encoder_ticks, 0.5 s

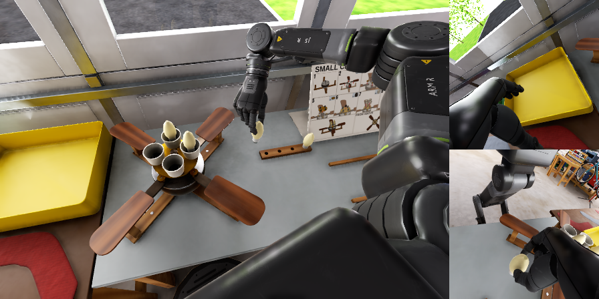R joints 100 57 -109 85 -48 95 89, 375 -313 224, -21 -12 -97, -51 86 0, 14, tips 16 27 124, 17 68 125, 6 45 63, -10 42 56, -22 41 51. L joints 117 77 -104 116 77 -69 42, 446 351 325, 0 0 -100, -100 0 0, 96, tips 15 12 123, 21 -106 124, 4 -106 125, -13 -107 122, -28 -104 102. Torso joints 357. Base. Head -28 52. Camera 61 -35 642, 54 -29 -79, -47 -88 0
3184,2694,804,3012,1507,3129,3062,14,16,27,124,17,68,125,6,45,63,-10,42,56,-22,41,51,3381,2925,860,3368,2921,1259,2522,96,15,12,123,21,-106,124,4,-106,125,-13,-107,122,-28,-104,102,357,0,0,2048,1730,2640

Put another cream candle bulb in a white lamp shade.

3238,2548,834,3078,1589,2994,3303,0,18,48,117,19,47,118,6,45,62,-11,42,57,-21,41,51,3382,2925,860,3368,2922,1259,2522,96,15,12,123,21,-106,124,4,-106,125,-13,-107,122,-28,-104,102,357,0,0,2048,1731,2639
